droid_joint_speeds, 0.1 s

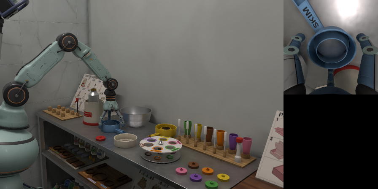R joints 15 31 99 4 40 -137, 470 -130 41, -1 0 -100, -50 87 0, 142, tips 0 -80 146, 69 40 147, -69 40 147. Torso joints 214. Base. Camera -517 -1433 567, 68 71 -20, 72 -69 1

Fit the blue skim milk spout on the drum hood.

[0.00, 0.03, -0.01, 0.00, -0.02, 0.00, 0.00, 0.000, 0.000, 0.000, 0.000, 0.000, 0.000, 0.000, 0.000, 0.000, 0.000, 0.000, 0.000, 0.00]
